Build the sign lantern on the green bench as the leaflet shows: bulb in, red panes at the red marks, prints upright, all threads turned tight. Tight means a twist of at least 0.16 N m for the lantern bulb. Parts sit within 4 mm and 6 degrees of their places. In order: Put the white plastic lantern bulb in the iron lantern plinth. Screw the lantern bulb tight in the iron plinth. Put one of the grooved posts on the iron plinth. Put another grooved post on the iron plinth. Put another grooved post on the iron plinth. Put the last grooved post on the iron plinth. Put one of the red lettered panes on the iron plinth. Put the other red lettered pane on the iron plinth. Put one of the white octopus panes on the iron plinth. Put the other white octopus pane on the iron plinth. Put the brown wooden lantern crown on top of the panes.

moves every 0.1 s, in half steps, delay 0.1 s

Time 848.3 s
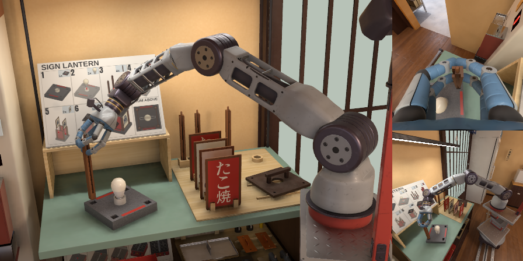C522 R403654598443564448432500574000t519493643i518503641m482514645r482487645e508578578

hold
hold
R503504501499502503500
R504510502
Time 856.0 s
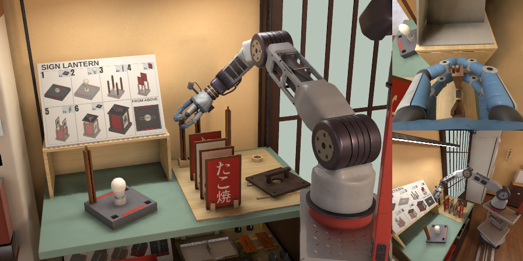C522 R476664680424562480475500597000t519492645i518506644m482515647r482486647e552583613

Rt500499501i500503501m500496499r500504499
Rm500495499r500505499
R500496500i500502501r500506499
R500476500m500494498r500506498
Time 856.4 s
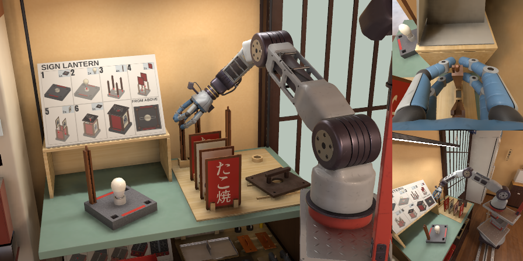C522 R476664680424562480475500597006t518489647i518511646m482515648r482485648e552583613

R500452500m500493498r500507498
R500432500501504497500m500492497r500507497
R500424496501512494500m500491497r500508497
R498418485502522492500
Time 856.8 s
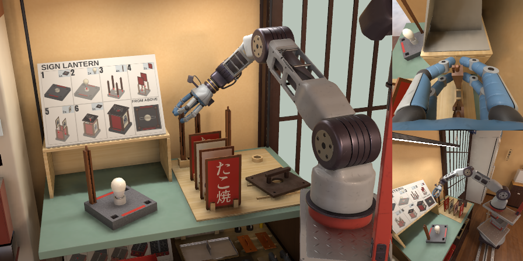C522 R476656680424563481476500597007t518489647i518512647m482515648r482485648e553578611

R497418476500530488500m500490496r500509497
R492418465500534488500
R490422454500536488500m500489496r500510497
R487424439501538490500m500489496r500511496
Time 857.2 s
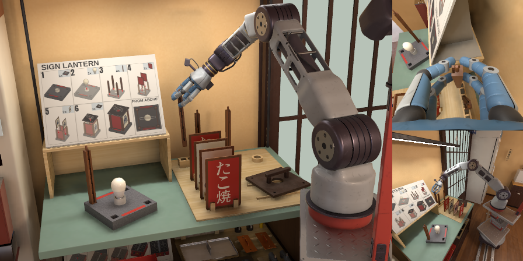C522 R476641677426567494492501600007t518489647i518512647m482515648r482486648e554558599

R482430426501538490500m500488496
R476440411502536492500m500488495r500512495
R472452404501536494500m500487495
R469466396502534496500r500513495
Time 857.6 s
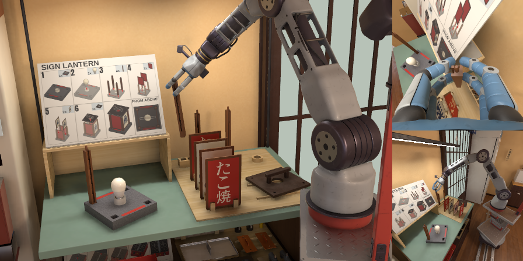C522 R473626665432572513519500598007t518489647i518512647m482515648r482485648e554539577

R466482394502532499500m500486495
R463500390503528501500m500486494r500514495
R463514393501526502500m500485494
R464526395501524502500r500515494
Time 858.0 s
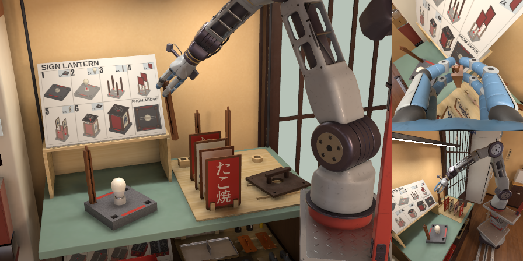C522 R465621641439572532544498590007t518489647i518512647m482514647r482486647e555528557

R463534400502522503500m500484494
R465542408502520503500m500484493
R469548418502518503500m500483493r500516493
R469556422503516505500r500517493
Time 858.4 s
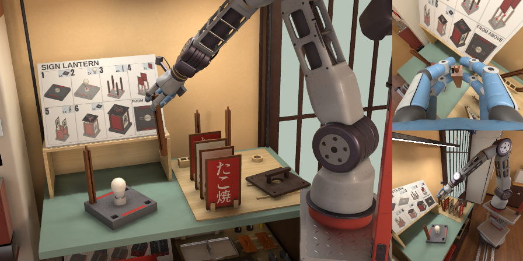C522 R459626623443570542557498582007t518489647i518512647m482514647r482486647e552525547

R468566421504516507500
R469576425505516508500m500482492
R473582435505516508500r500518492
R480578454504514507500m500481492
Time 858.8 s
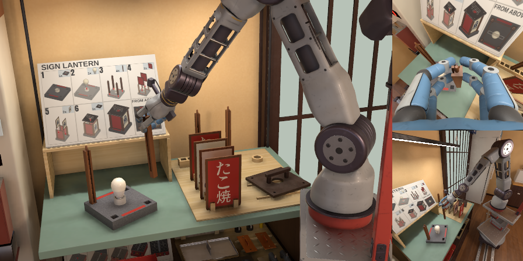C522 R452640605446566552568498574007t518489647i518512647m482514647r482486647e542528543

R489562476503510505500r500519492
R497538492
R499520498m500480491r500520491
hold
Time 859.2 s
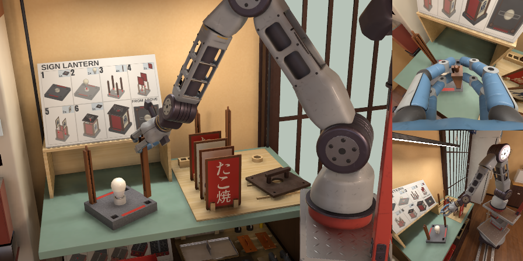C522 R449652599447563557573499568007t518489647i518512647m482514647r482486647e531534543

Rm500479491
Rr500521491
Rm500478491
Rm500478490r500522490
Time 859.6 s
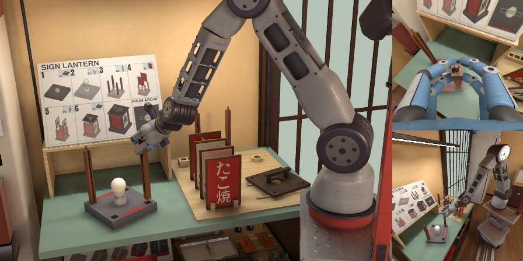C522 R449654598447563557573499569007t518489647i518512647m482514647r482486647e530535543

hold
R501504502m500477490
R502510503498502501500m500477489r500523490
R502514503r500523489
R501514502m500476489r500524489
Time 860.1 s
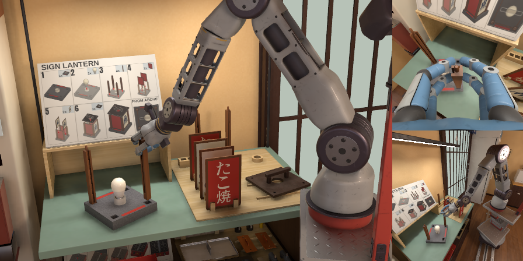C522 R449654599447563557573500568007t518489647i518512647m482514647r482486647e529535543

R501518502
R501522502m500476488
R500526500m500475488r500525488
R502530499
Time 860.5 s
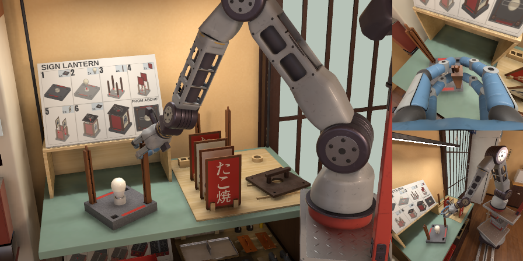C522 R450658599447563557573500568007t518489647i518512647m482514647r482486647e527537545

R500526500r500526488
R500516500m500474487
Rr500526487
Rr500527487
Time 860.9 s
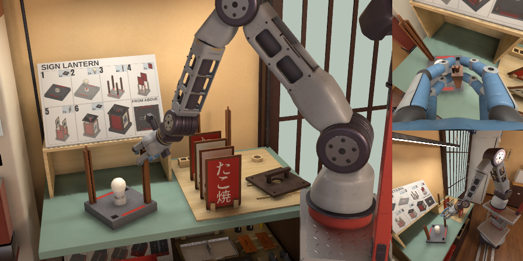C522 R450663599447563557573500568007t518489647i518512647m482514647r482486647e524540546

Rm500473487
Rm500473486
Rr500528486
Rt500496500i500503500m500476487r500525487
Rt500493500i500507500m500480488r500521488
Rt500491500i500509500m500483489r500517489
Rm500484489r500515490
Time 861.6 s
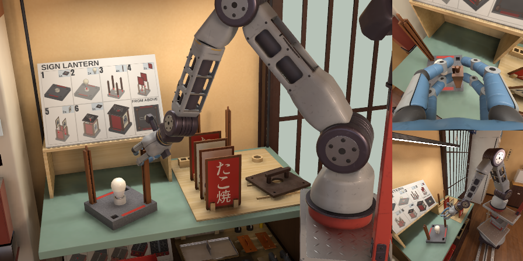C522 R450663599447563557573500568016t518484647i518516647m482514646r482487646e524540546

Rm500485490r500514491
Rm500487492r500513493
Rm500488494r500512494
Rm500489495r500510495
Rm500490496r500509496
Rm500491497r500508497
Rm500492498r500507498
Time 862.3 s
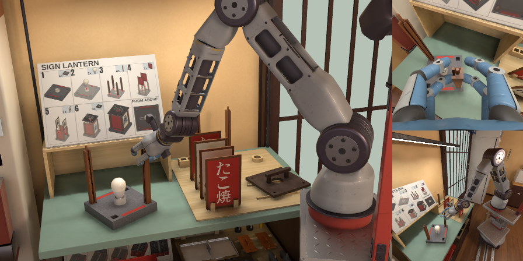C522 R450663599447563557573500568026t518479647i518521647m482515643r482486643e524540546

Rm500493499r500506499
Rm500494499r500505499
Rt500497500i500503500m500499500r500501500
Rt500494500i500506500m500504500r500496500
Rm500506500r500494501
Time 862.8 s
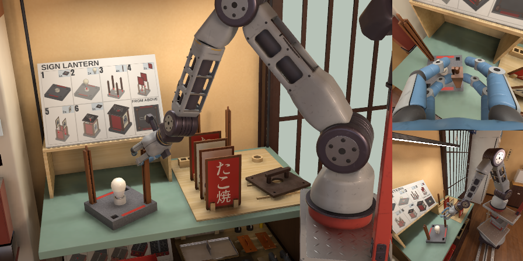C522 R450663599447563557573500568027t518479647i518521647m482515645r482485644e524540546

Rm500507501r500492501
Rm500508502r500492502
Rm500507502
Rr500496501
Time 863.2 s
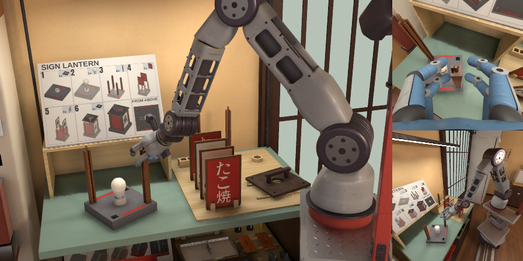C522 R450663599447563557573500568037t518473647i518527647m482523646r482476646e524540546

hold
hold
hold
hold
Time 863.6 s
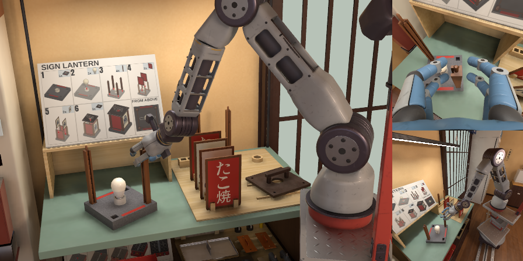C522 R450663599447563557573500568037t518473647i518527647m482527647r482474646e524540546

hold
hold
hold
R513486487t500499500i500501500m500501500r500499500
R528470473t500503500i500498500m500498500r500502500
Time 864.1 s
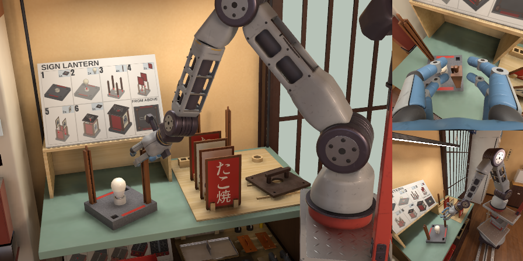C522 R450663599447563557573500568038t518473647i518527647m482527647r482473646e524540546

R540456470499500503500t500503499i500496499m500496499r500503499
R543456482499502503500t500510497i500486496m500487496r500513496
R552458512500506500500t500501500i500498500m500498500r500502500
R558464543501512497500t500505499i500494499m500494499r500506499
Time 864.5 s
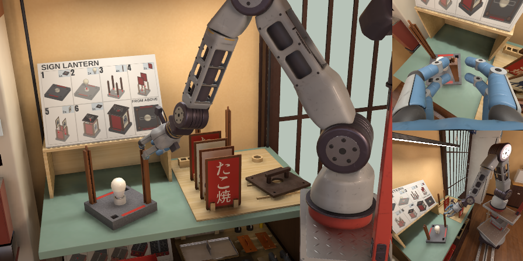C522 R457655594447562557574501568029t518478646i518522646m482522645r482478645e532533542

R559470574501518497500t500497501i500505502m500505502r500496502
R557478589500520496500
R552486600500522496500
R548492602501522497500r500498501
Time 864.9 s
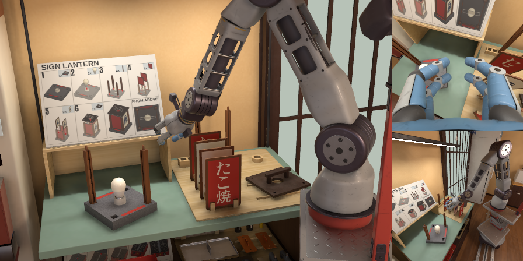C522 R470649610456564563582499558029t518478646i518522647m482522646r482478646e541529544

R545498604501522497500
R545498604499520498500
R543502605499520498500
R542504606499520498500
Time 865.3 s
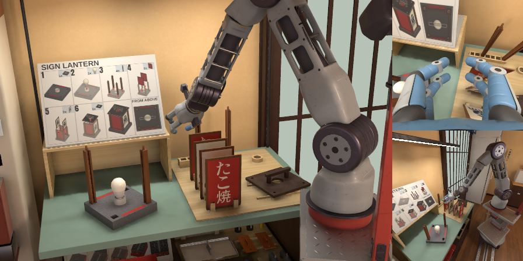C522 R480648632466565568589499545030t518477646i518523647m482523646r482477647e544530553

R538506608499518498500
R537506607500516500500
R537510607500516500500
R536512605500516500500
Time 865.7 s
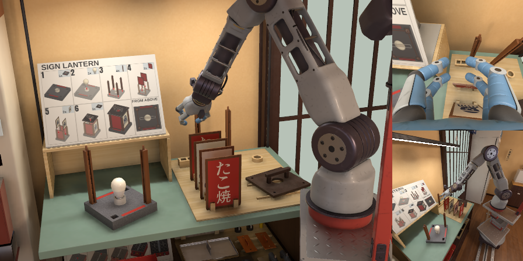C522 R488649654476565572594498534030t518477646i518523647m482523646r482477647e544535564

R531514601501514502500
R525516588504512502500
R515516564504508502500
R504516540
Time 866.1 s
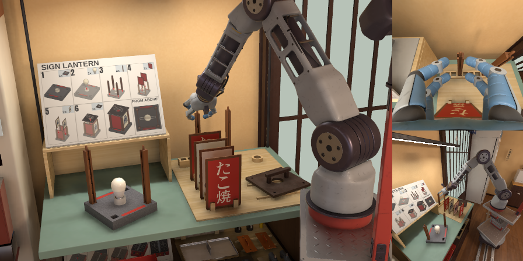C522 R494653674482565574597499525030t518477646i518523647m482523646r482477647e544542575

R500508519
R499506506
hold
hold
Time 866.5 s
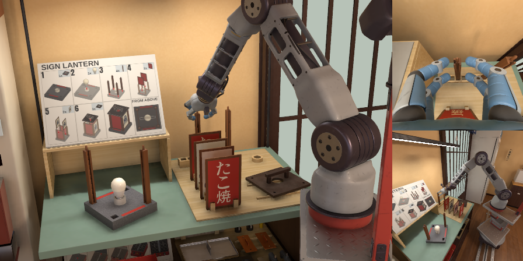C522 R494654678482564575597499524030t518477646i518523647m482523646r482477647e543545579

hold
R498508511
R495518522503500501500
R493526530
R493528530t500501500i500498500m500499500r500502500
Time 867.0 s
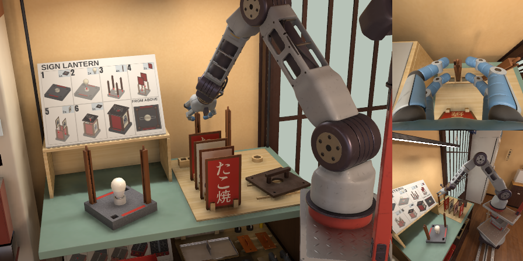C522 R494656680482564575597499524030t518477646i518523647m482523646r482477647e542547581

R493524530t500504500i500495500m500495500r500506500
R493522523t500508500i500491500m500492500r500509500
R497512514t500510501i500495500m500489500r500506500
Rt500504501i500495500m500495500r500506500
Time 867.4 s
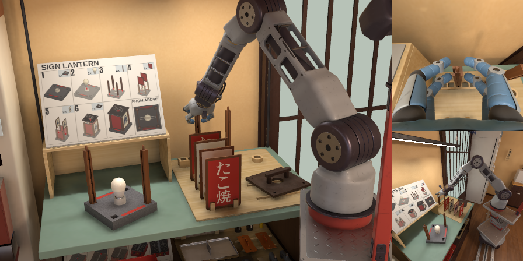C522 R492661686482563575597499524022t518481646i518519647m482520647r482481647e540552586

Rt500504500i500495500m500495500r500505500
Rt500504498i500492497m500493497r500509497
Rt500510495i500485493m500484493r500517492
Rt500512494i500482491m500479490r500522489
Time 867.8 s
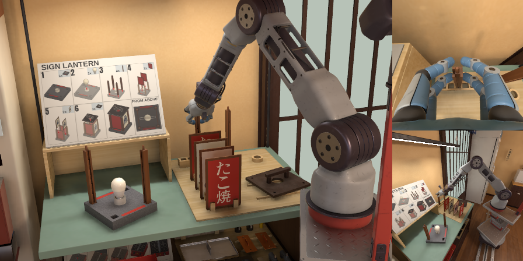C522 R492662686482563575597499524008t518488646i518512646m482515647r482485648e540553586

Rt500508496i500488494m500481491r500520490
Rm500480491
hold
Rr500520491
R500496500
R500476500t500507497
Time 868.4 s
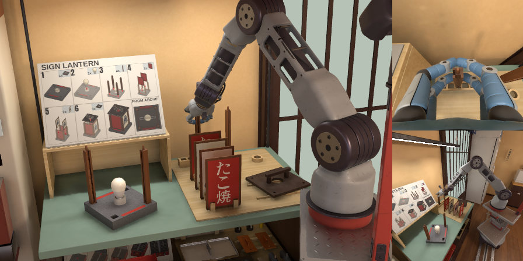C522 R492662686482563575597499524000t518493644i518504642m482514646r482486646e540553586

R500454500
R500438496
R497436488t500506497
R490434462r500519491
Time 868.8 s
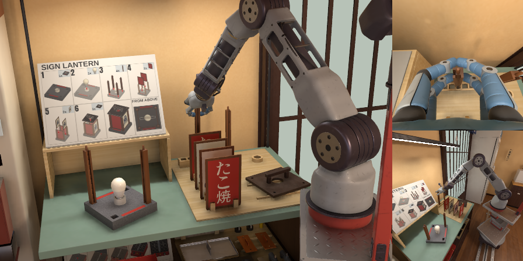C522 R492652686482563575597499524000t518493644i518505642m482514646r482486646e542549583

R481438436500496500500i500492496m500481491
R470446415500490500500
R464456409500486500500
R456464405499484498500
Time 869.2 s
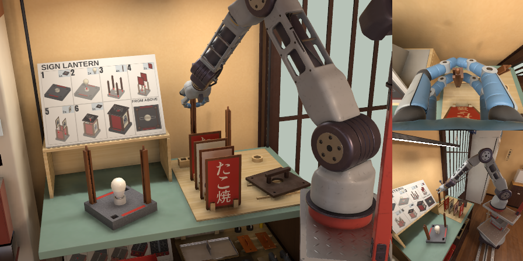C522 R488640672478563575596499528000t518493644i518505642m482514646r482486646e545539572

R450472404499482498500
R443480406499482498500
R438486409500484500500
R431494414498484501500
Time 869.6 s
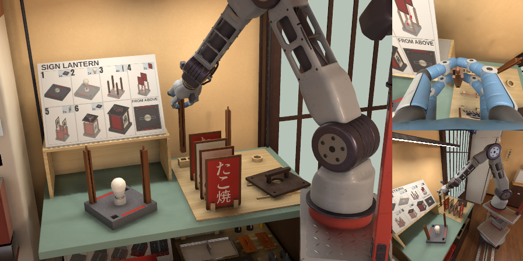C522 R478635655471563572592498538000t518493644i518505642m482514646r482486646e546532560

R426500417498482501500
R418506424500482500500
R413512430499484498500
R409520439499484498500
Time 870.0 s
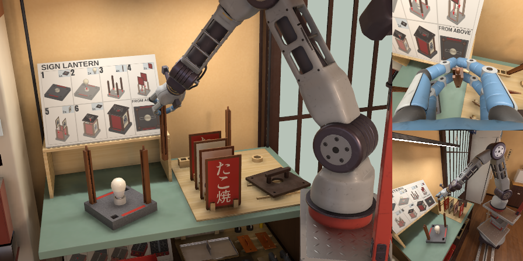C522 R461635635462563567586498550000t518493644i518505642m482514646r482486646e542531553

R406526449500482500500
R402534458500482500500
R403542467500482500500
R411546479500484500500
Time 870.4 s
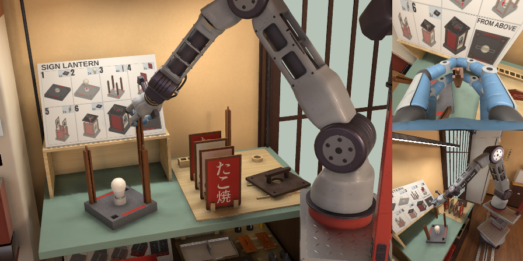C522 R441641625455564562580498560000t518493644i518505642m482514646r482486646e532536551

R424548489500486500500
R452542495500490500500
R477532498
R493518500
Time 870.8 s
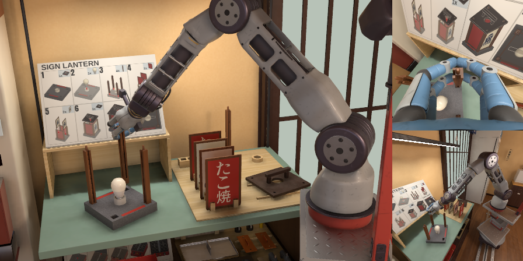C522 R428650623450564558575497567000t518493644i518505642m482514646r482486646e521545554

R498508501498498501500
hold
hold
hold
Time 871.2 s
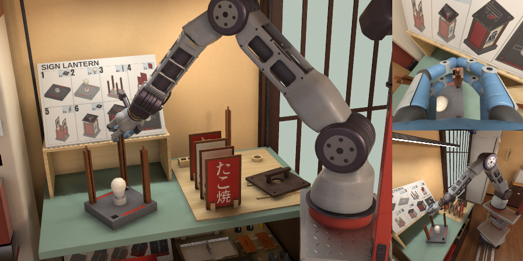C522 R427652623449564557574498567000t518493644i518505642m482514646r482486646e520547555

R500500500
R500502500
R501506502
R501512502
R501514502
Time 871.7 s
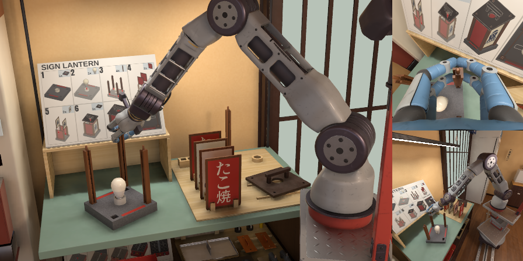C522 R427652623449564557574498567000t518493644i518505642m482514646r482486646e519547555

R500516500
R501518502
R500524500500502500500
R500528500
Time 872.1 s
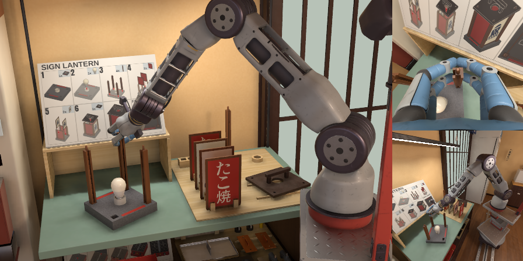C522 R427656623449564558574498567000t518493644i518505642m482514646r482486646e518549556

R499530498
R500520500
R500512500
hold
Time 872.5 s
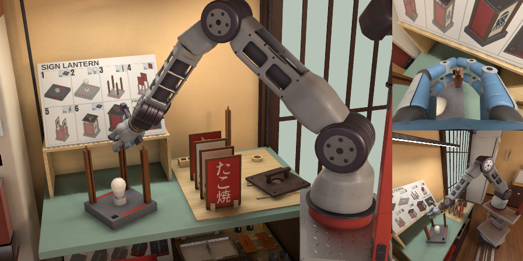C522 R427661623450564558575498567000t518493644i518505642m482514646r482486646e515551557

hold
Ri500491496
Rm500480491
Ri500492496m500481491
Rt500501499i500497498m500486494r500513494
Rt500493501i500508502m500498498r500502498
Rt500487503i500515504m500506500r500494500
Rt500488503i500515504m500507501r500493501
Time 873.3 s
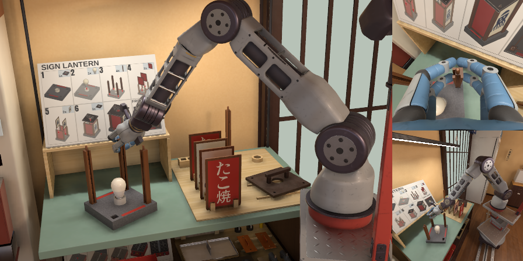C522 R427662623450564558575498567003t518489644i518508643m482515646r482485646e515552557

Rm500507501r500493501
Rt500497500m500503500r500496500
Rr500499500
Rm500499500
hold
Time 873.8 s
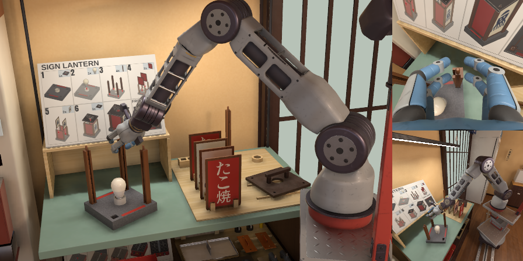C522 R427662623450564558575498567026t518479646i518520647m482521646r482479647e515552557

hold
R513486487t500498500i500503500m500502500r500498500
R524470475
R536462470t500498500
R544468479
R565472501500504500500
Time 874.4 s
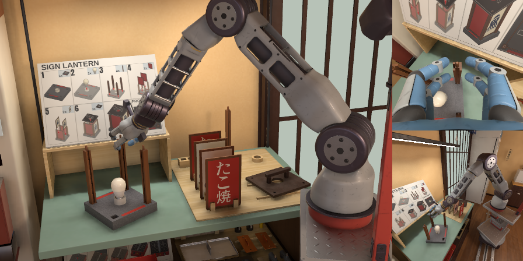C522 R431657619450564558574498567030t518477646i518523647m482523647r482477647e519546554

R583478526500510500500
R592486544500512500500
R593492552500514500500
R593496560500514500500
